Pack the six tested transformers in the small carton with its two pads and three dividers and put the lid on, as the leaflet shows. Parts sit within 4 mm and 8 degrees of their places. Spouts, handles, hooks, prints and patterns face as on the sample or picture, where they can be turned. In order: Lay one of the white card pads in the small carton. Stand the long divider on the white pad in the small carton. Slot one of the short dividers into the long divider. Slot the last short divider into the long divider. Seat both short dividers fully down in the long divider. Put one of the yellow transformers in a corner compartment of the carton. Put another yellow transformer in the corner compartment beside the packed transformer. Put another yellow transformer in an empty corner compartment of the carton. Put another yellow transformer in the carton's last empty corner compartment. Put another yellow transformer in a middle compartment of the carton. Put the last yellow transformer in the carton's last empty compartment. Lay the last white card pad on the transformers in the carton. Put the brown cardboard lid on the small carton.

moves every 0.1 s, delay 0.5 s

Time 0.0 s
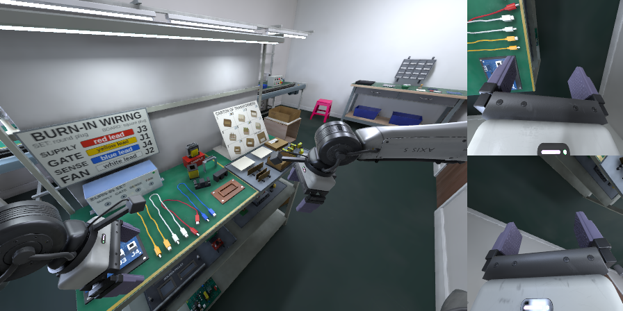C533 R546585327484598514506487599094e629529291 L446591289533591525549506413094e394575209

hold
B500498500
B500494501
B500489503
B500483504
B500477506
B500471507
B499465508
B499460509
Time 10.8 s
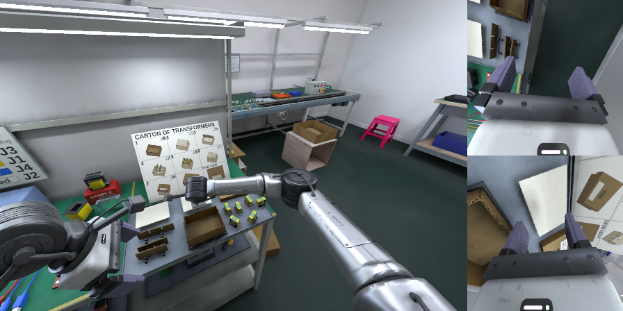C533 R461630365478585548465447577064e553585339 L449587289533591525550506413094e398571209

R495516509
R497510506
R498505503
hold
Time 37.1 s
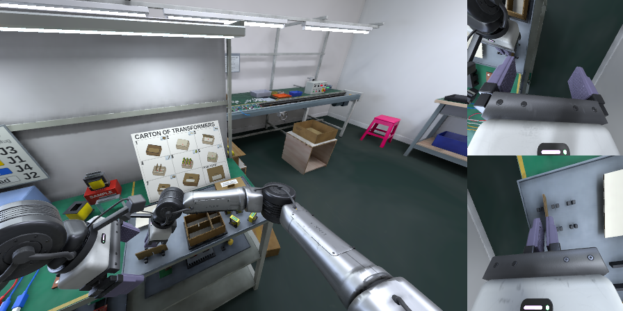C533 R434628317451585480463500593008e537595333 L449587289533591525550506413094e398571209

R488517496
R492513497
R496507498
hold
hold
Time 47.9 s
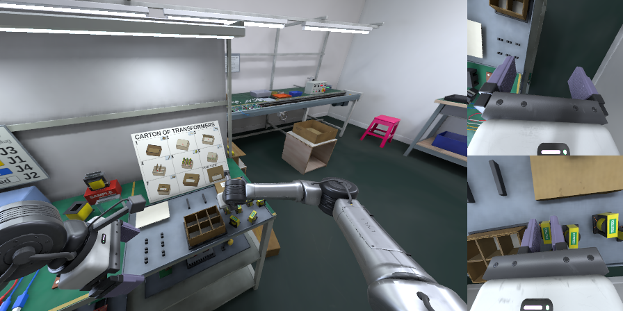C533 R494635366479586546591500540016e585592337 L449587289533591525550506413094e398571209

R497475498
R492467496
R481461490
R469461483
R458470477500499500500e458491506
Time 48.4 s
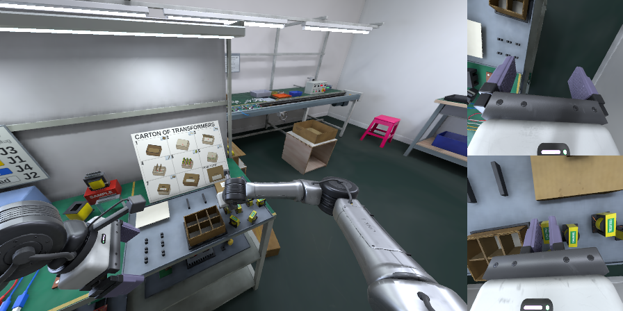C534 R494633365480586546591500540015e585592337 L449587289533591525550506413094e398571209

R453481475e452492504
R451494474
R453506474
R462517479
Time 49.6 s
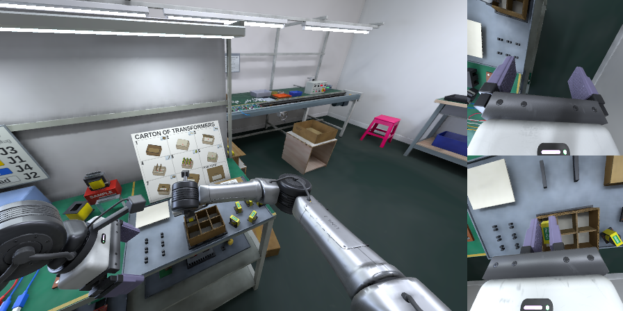C534 R459620346479586546591500541015e549590337 L449587289533591525550506413094e398571209

R500506500
R500512500
R500517500500499500500
R500519500
R500517500
R500514500
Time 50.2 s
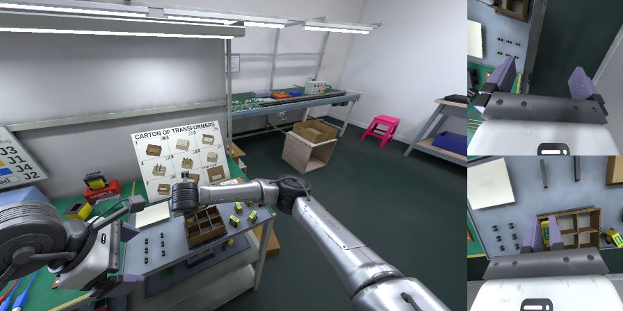C533 R459621346479586546591500541015e549590337 L449587289533591525550506413094e398571209

R500509500
R500505500
hold
R500501500
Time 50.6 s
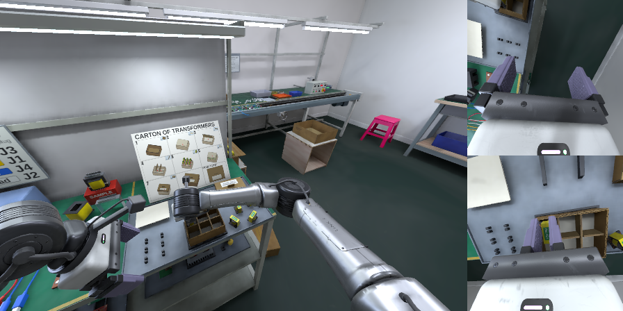C533 R459627346479586546591500542015e549593337 L449587289533591525550506413094e398571209

hold
hold
R500500500500500500503
hold
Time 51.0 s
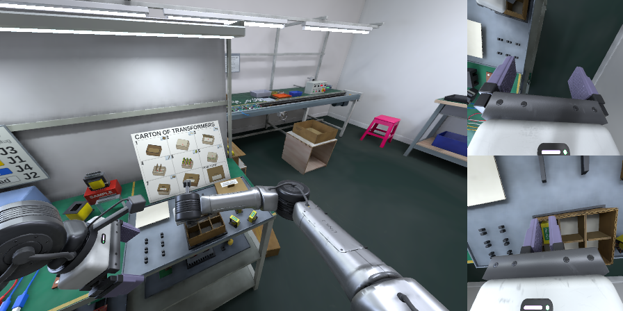C533 R459632346479586546591500542015e549596336 L449587289533591525550506413094e398571209

R500499500
R501494501
R504489501
R513487501500499500500
R524489501500496500508
R537493501500491500500
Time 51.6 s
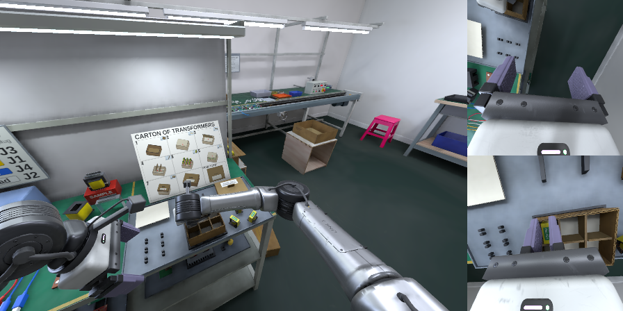C533 R459632346479586546591500542018e549596336 L449587289533591525550506413094e398571209

R545498500500486500500
R548500500499483499500
R548502500499483499500e559490496
R548502500499483499500e560488492
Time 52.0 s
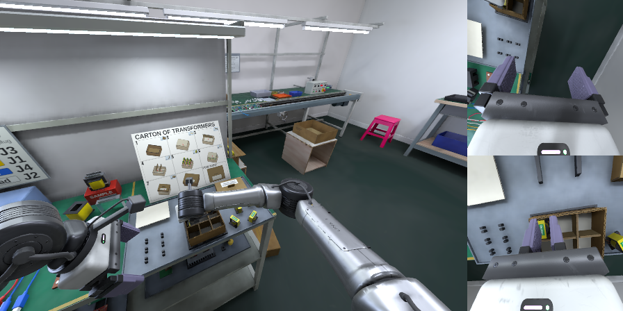C533 R462628346478586546590500543023e552594337 L449587289533591525550507413094e398571209

R546503499499484499500e557488489
R540503499499486499500e548488488
R532502500499488500500
R520501500500492500500
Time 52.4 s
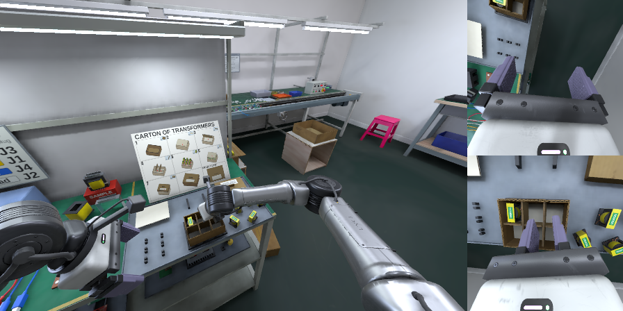C533 R481627347469587540579500561026e573592338 L449587289533591526550506413094e398571209

R510501500
hold
hold
hold
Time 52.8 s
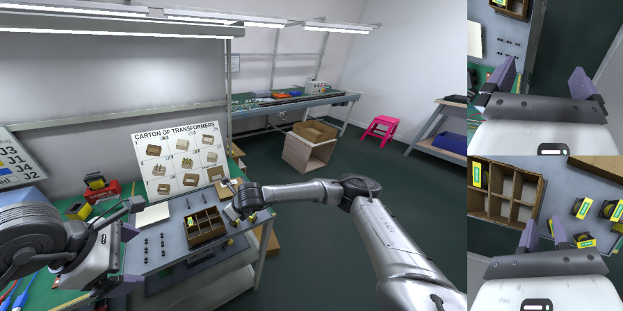C533 R500628346462587531564500577026e597587334 L449588289533591525550506413094e398571209

hold
R498505502499499500500
R496510504499498500500
R493515505
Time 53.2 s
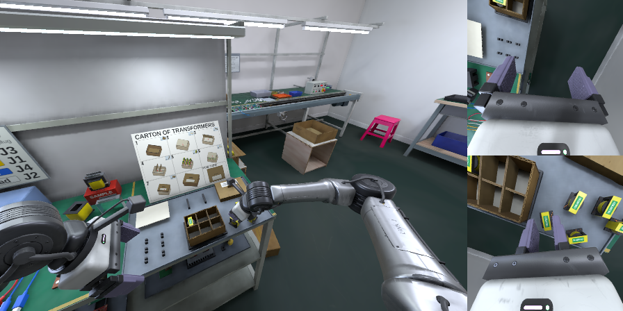C533 R504628346461587529560500580026e604585332 L449587289533591525550506413094e398571209

R492517505
R494512504
R497506503500500500488
R499502501
hold
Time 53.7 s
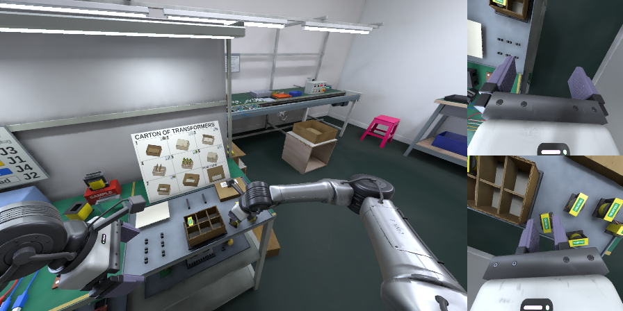C533 R503630347460587528559500581026e603586332 L449587289533591525550506413094e398571209

hold
hold
hold
R500499500
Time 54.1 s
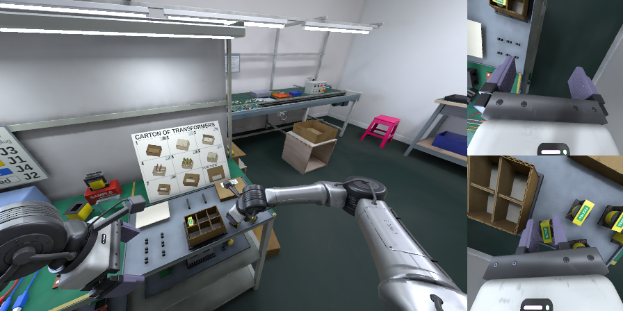C533 R501635349460587528558501581026e600588333 L449587289533591525550506413094e398571209

R500493500
R500485500
R497475499500502500500
R492467497500504500500
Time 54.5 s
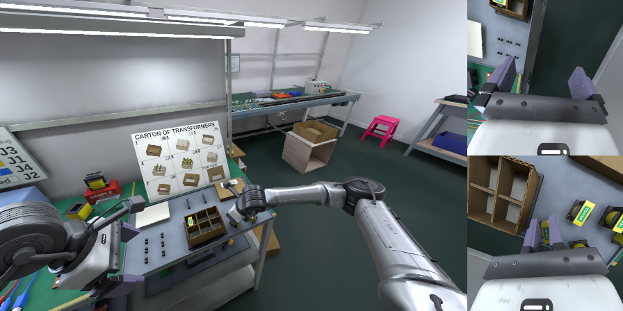C533 R500636349460587528558501581015e600588333 L449587289533591525550506413094e398571209

R480462493500509500500
R468462489500515500500
R456469484500517500500e441496515
R451480481500518500500e432497512
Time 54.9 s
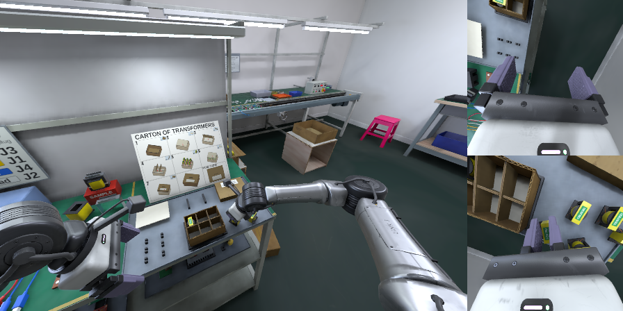C533 R500631349461588528559501581015e600587333 L449587289533591525550506413094e398571209

R449494480500518500500e431501507
R451506481501517500500
R461517484501514500500
R473522488500511500500
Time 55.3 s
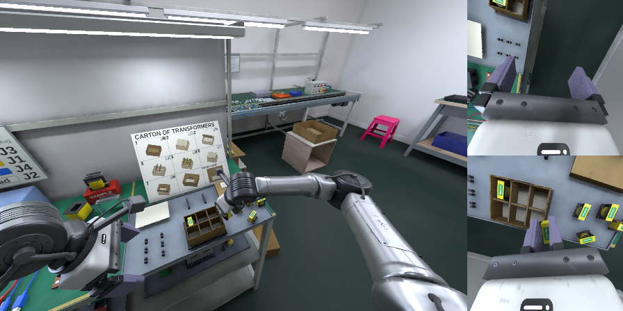C533 R490616345465587534571501570015e590585336 L449588289533591525550506413094e398571209

R487518494500507500500
R495510498500504500500
hold
R500501500
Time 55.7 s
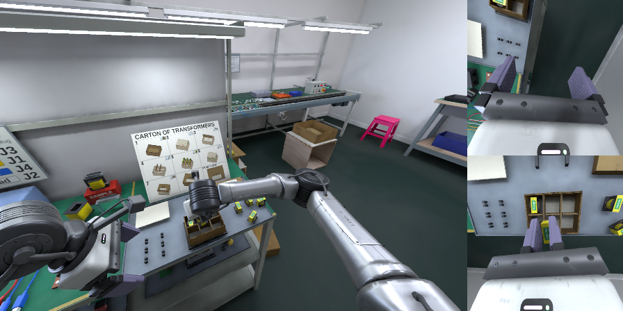C533 R469615337475587542586500550015e562586340 L449587289533591525550506413094e398571209

hold
hold
R500506501
R500512501
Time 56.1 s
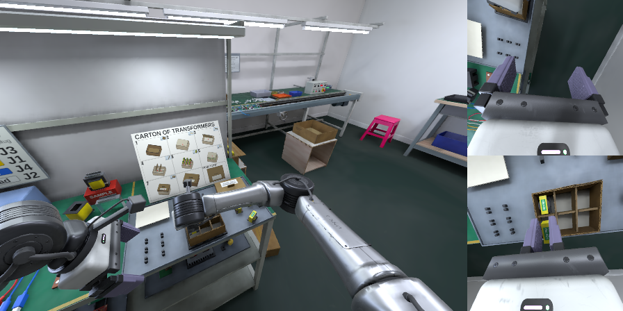C534 R464621335480587544591500542015e551590338 L449587289533591525550506413094e398571209

R501518501
R500519500
R500518500
R500514500
R500509500
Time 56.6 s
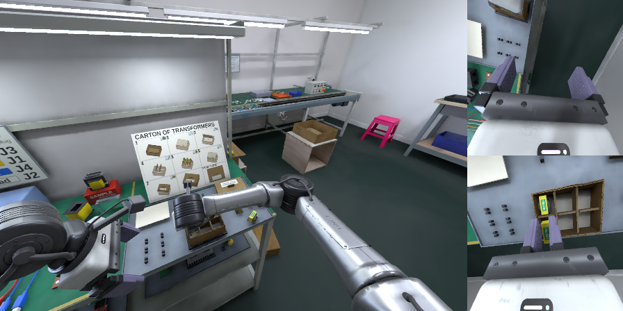C533 R464623335480587544591500542015e551590338 L449587289533591525550507413094e398571209

R500505500
hold
hold
hold
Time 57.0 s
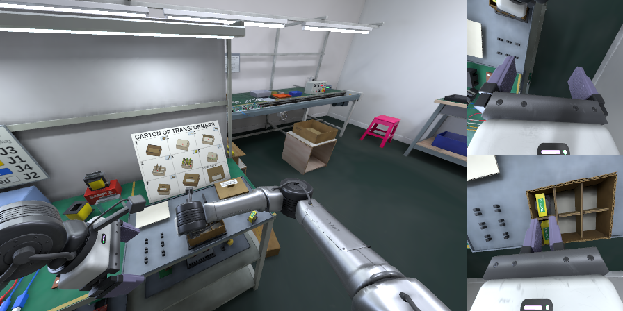C533 R464630335480587544591500542015e552594337 L449587289533591525550506413094e398571209

R500500500500500500503
hold
R501497500
R501491500
R508487505
R518488512500501500500
R531491519500502500508
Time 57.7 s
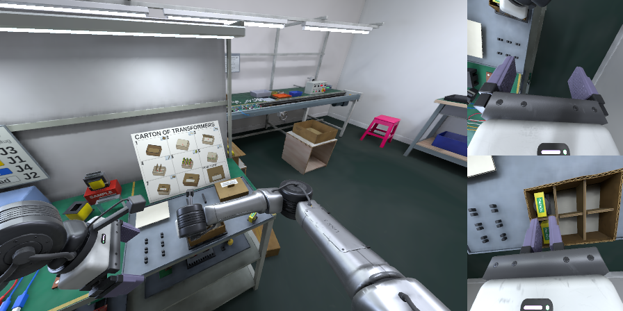C533 R464632335479587544591500542015e552596337 L449587289533591525550506413094e398571209

R540495525500503500500e543491504
R545499529500503500500e548489502
R547500531501504500500
R548502530501504500500
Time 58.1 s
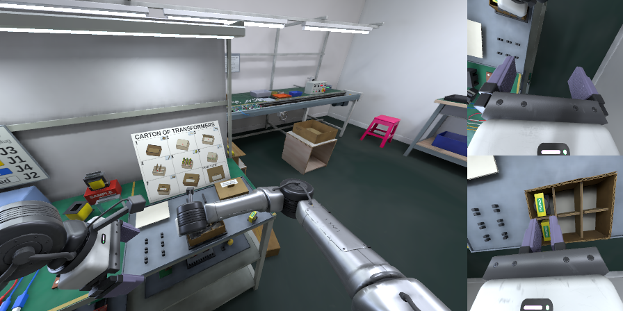C533 R465629336479587544591500542018e553594337 L449587289533591525550507413094e398571209

R547503529501504500500
R542502527500504500500
R535502523500503500500
R525502516500502500500
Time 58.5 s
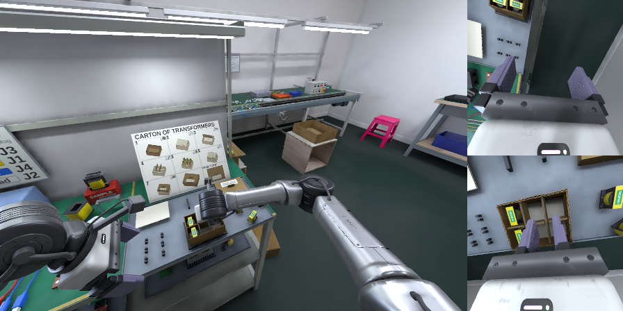C533 R481627346481587545592500539026e570590339 L449587289533591526550507413094e398571209

R514501509
R506500504500501500500
hold
hold
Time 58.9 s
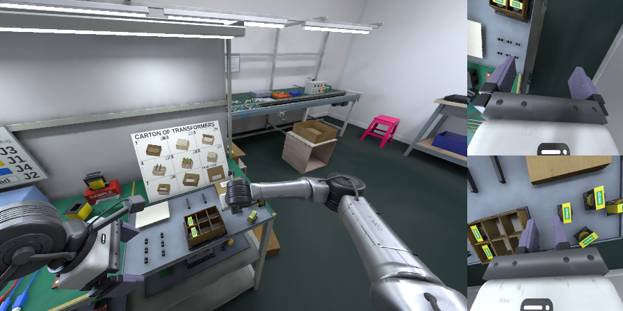C533 R500628358484587547594500533026e590588336 L449587289533591526550506413094e398571209

hold
R499505502501498500500
R498511506501497500500
R497515508500498500500
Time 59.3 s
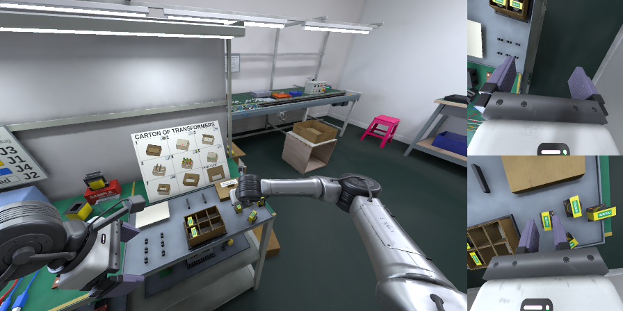C533 R508628363484587547595500531026e597587334 L449587289533591525550506413094e398571209

R496516508
R497512507
R499507504
hold
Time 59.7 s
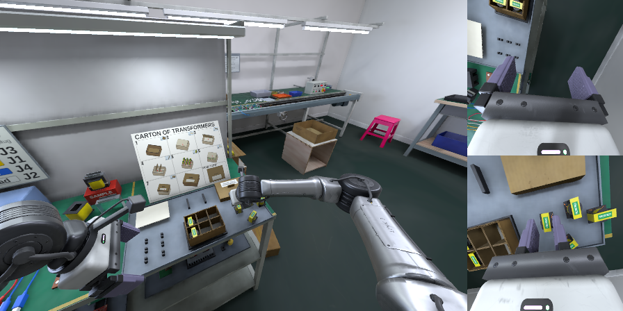C533 R508629364484586548595500532026e597587334 L449587289533591525550506413094e398571209

hold
R500500500500500500487
R500500500
hold
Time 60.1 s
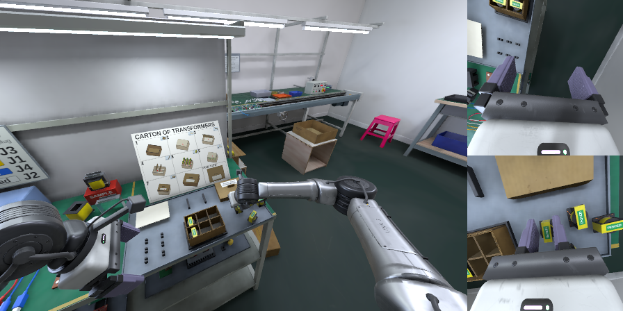C533 R506635367483586547594500533026e595589334 L449587289533591525550506413094e398571209

hold
hold
hold
R500499500
R500493500
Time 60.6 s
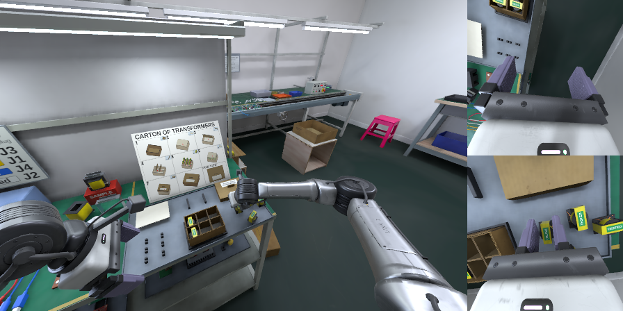C533 R507635367483586547594500533021e595589334 L449587289533591525550506413094e398571209

R499486499
R495478498500499500500
R489473496e493491504
R477473491500498500500e481492507
R465476486500497500500e470495509
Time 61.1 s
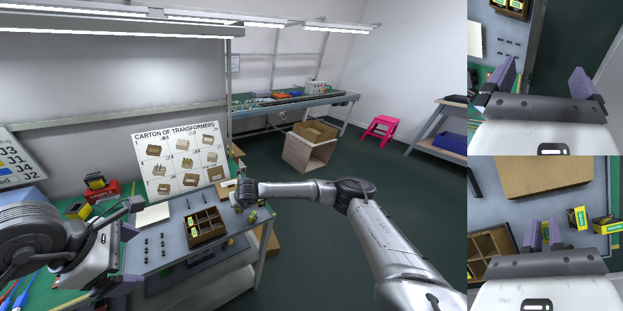C533 R507635367483587547594500533015e595589334 L449587289533591525550506413094e398571209

R458483483500496500500
R458489483500496500500
R463497485500497500500
R471503488500497500500
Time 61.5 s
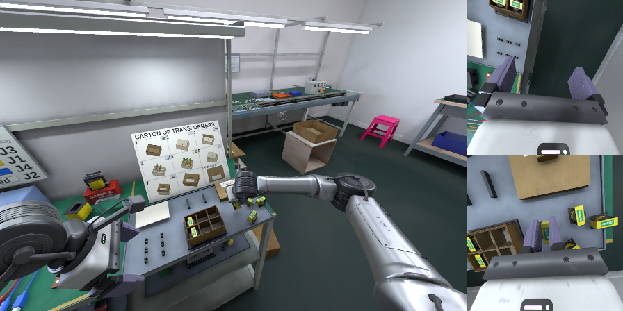C533 R503625366483586547594500535015e594587335 L449587289533591525550506413094e398571209

R482505492
R492505496
R498503499
hold
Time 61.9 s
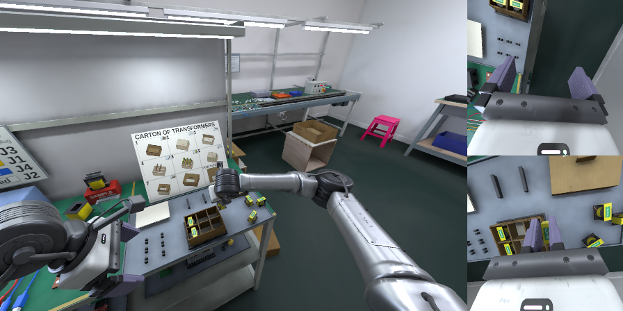C533 R486619358480586546592500540015e579586339 L449587289533591525550506413094e398571209

hold
R500506500
R500512500
R500517500
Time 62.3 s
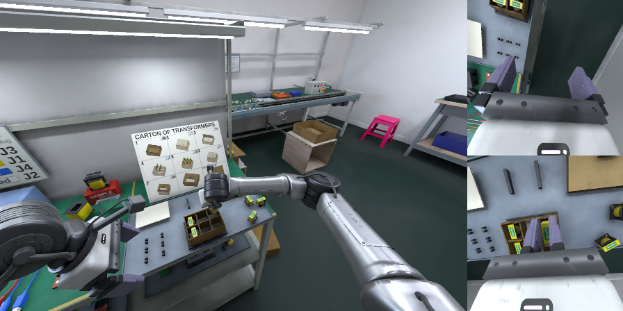C533 R480621356479587546591500542015e571588339 L449587289533591525550506413094e398571209

R499519500
R500518500
R500514500
R500509500
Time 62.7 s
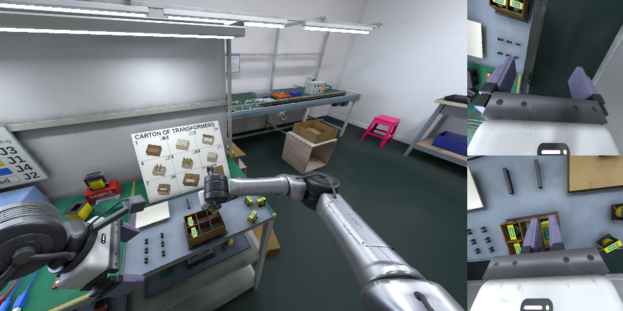C533 R479623356479587546591500542015e570588339 L449587289533591525550507413094e398571209

R500505500
hold
hold
hold
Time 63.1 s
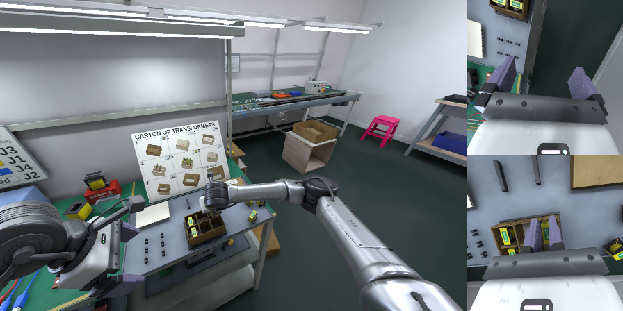C533 R479630356479586546591500542015e571592339 L449587289533591525550506413094e398571209

R500500500500500500503
hold
R499497500
R499491500
R506487499500503500500
R520488498500508500500e514490501
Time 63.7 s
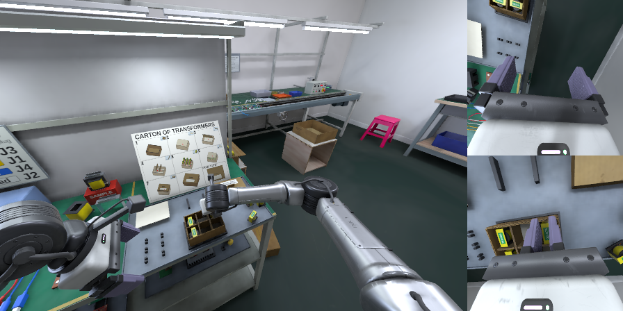C533 R479632356479587546591500542015e571593338 L449587289533591525550506413094e398571209

R534492497499517500508
R543496497499526499500
R546499497498532499500
R546501496498534500500
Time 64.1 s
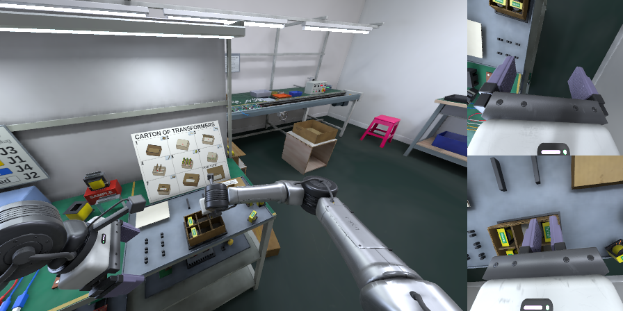C533 R479631356479587546591500542018e570592338 L449587289533591525550506413094e398571209

R547502496498534500500
R546503496498534500500
R542503496498532500500
R535503496499527500500
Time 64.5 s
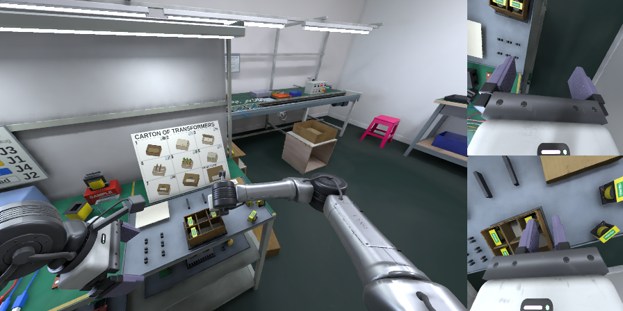C533 R492627355490587549598500519026e578590338 L450587289533591525550506413094e398571209

R526502497499519500500
R515501498499511500500
R506500499
hold
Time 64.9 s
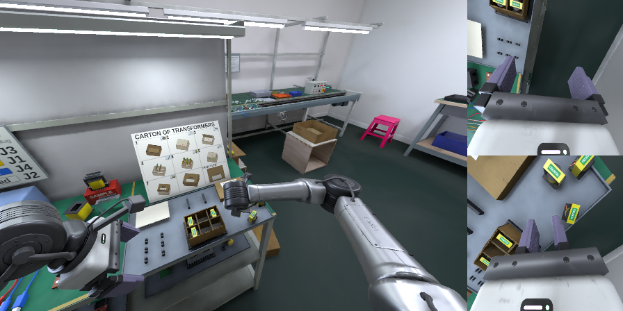C533 R511627353513588545596501470026e587590337 L449587289533591525550506413094e398571209

hold
R501506503500499499500
R502511506500498499500
R504515507500498500500
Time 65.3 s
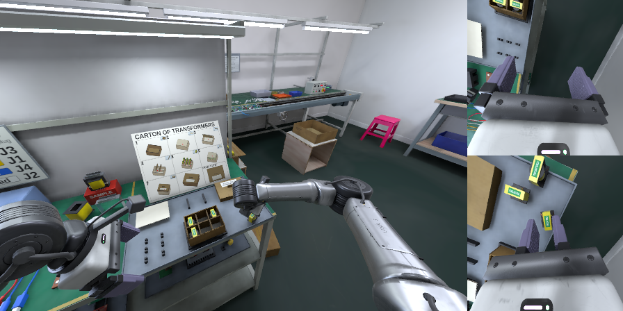C533 R523628352525589538583500444026e593590335 L449587289533591525550506413094e398571209

R505516507
R504513505
R501507502500500500488
R500502501
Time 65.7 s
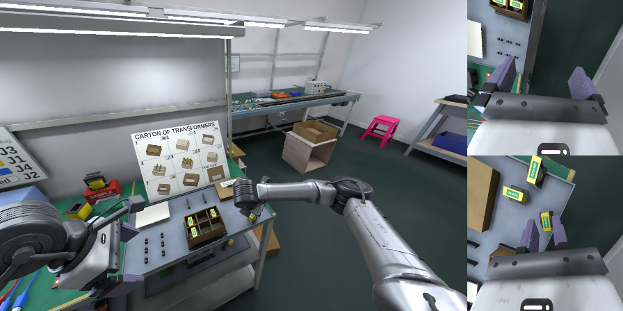C533 R523629352526589538583500444026e593590335 L449587289533591525550506413094e398571209

hold
hold
hold
hold
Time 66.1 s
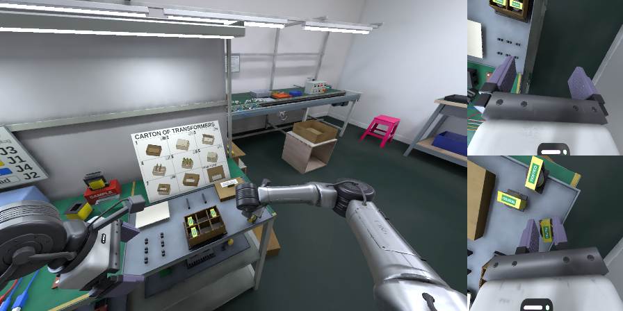C533 R525635355525589538584500445026e595592334 L449587289533591525550506413094e398571209

R500499500
R500493500e500494501
R499486500500499500500
R492478498500495500500
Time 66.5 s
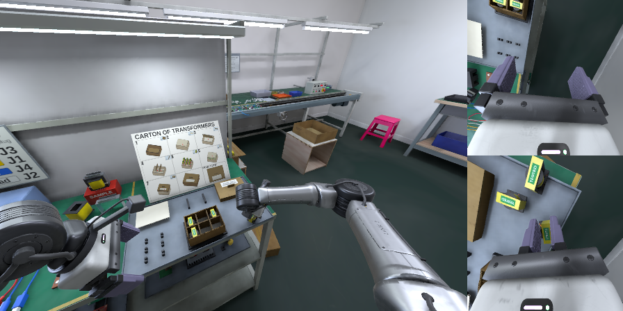C533 R525636355525589538584500445016e595592334 L449587289533591525550506413094e398571209

R483473496500490500500
R471474493500480500500
R461479491500471500500
R455485489500467500500
